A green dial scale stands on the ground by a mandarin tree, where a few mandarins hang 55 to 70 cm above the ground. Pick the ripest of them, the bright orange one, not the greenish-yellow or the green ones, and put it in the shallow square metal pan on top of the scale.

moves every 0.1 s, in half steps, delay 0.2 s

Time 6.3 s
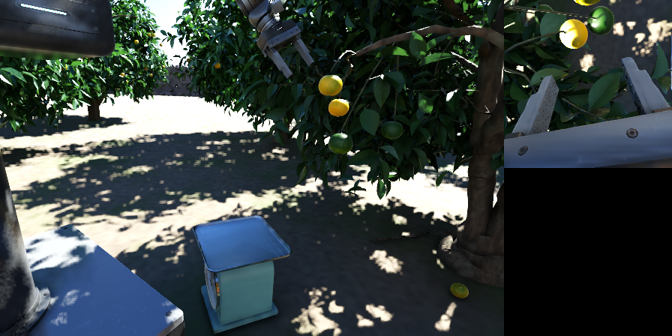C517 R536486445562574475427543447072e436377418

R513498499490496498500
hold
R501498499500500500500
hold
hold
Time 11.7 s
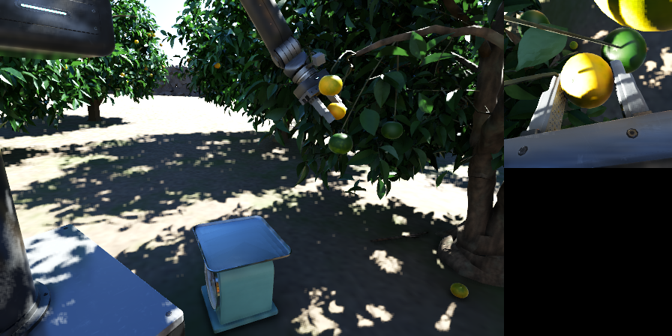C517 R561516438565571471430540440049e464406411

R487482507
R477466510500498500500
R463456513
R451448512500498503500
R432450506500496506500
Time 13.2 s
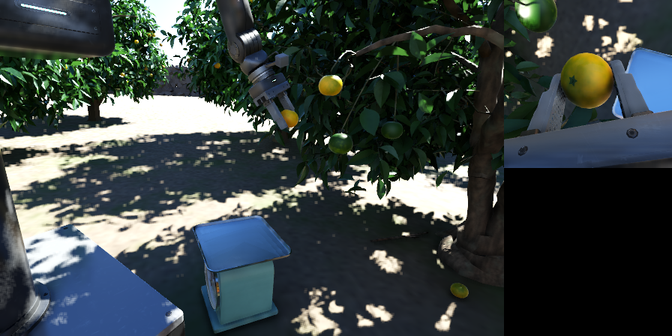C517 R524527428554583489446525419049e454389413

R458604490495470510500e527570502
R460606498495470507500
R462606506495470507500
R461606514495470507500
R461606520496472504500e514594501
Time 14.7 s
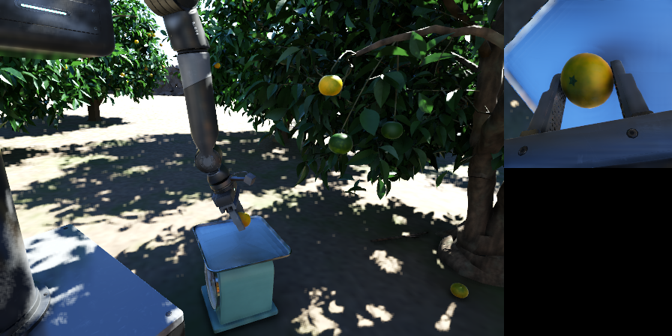C517 R497602434544590507495510401049e453451416

hold
hold
hold
hold
hold
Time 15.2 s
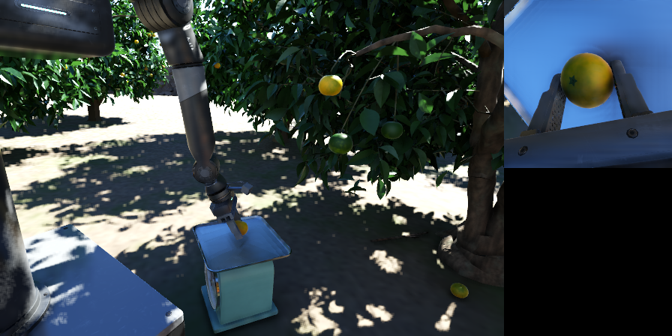C517 R495608434543590507496510401049e450458415

R500504500
R500508500
R500512500
R500510500
R500510500
R500510500
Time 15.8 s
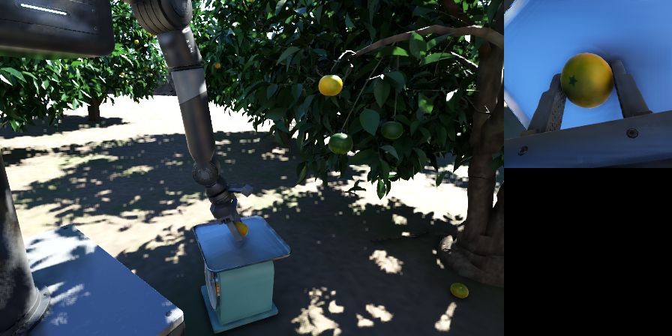C517 R496610434543590507496510401049e449459415

R500508500
R500506500
R500498500
hold
hold
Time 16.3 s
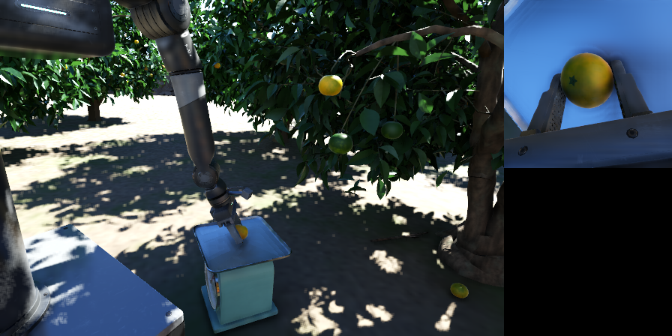C517 R496611434544590507496510401049e449462414

hold
hold
hold
R500500500500500500517
hold
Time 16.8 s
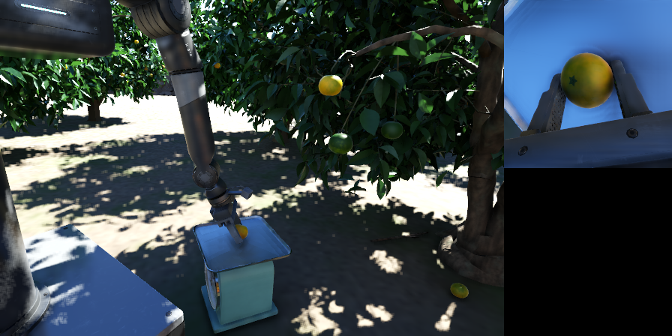C517 R495611434543590507496510401049e449461414

hold
hold
hold
hold
R497494500500500500509
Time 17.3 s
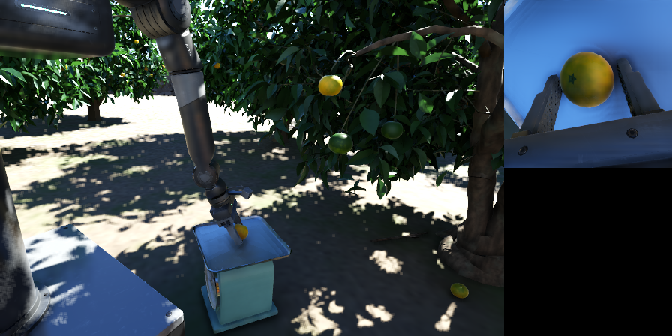C517 R495611434543590507496510401066e449461414

R492482500
R485464498
R473442495
R463422493
R458408493
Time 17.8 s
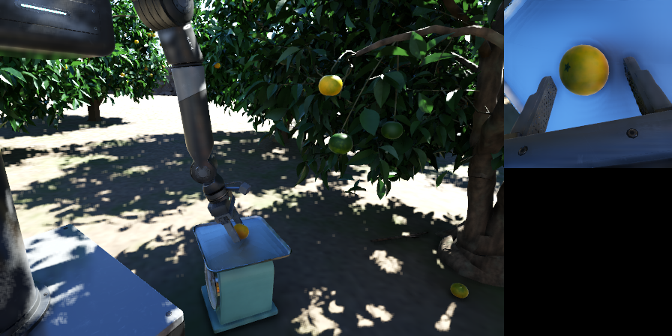C517 R493606434544590507496510401075e450457415

R458410493e505404520
R465424494e498420515
R473448495e495446510
R486474497e497472506
Re497492503
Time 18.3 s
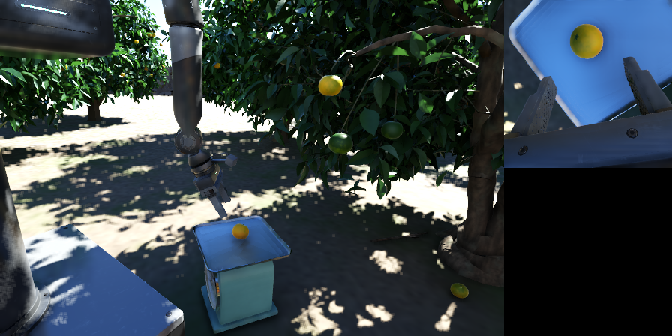C517 R483585432544590508496510401075e454432420

hold
hold
hold
hold
hold
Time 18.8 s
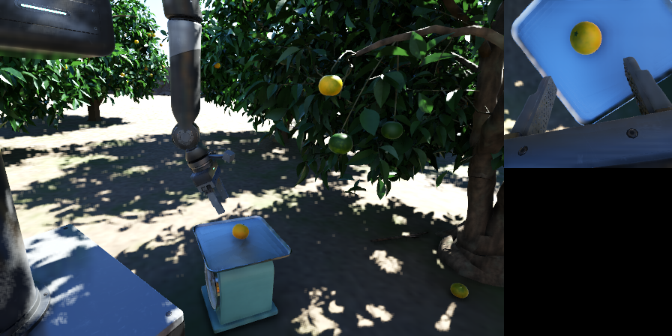C517 R483584432543590507496510401075e453431420

hold
hold
hold
hold
hold
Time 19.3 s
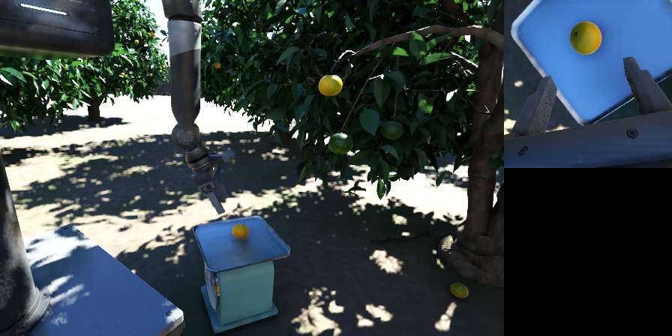C517 R483584432543590507496510401075e453431420

done
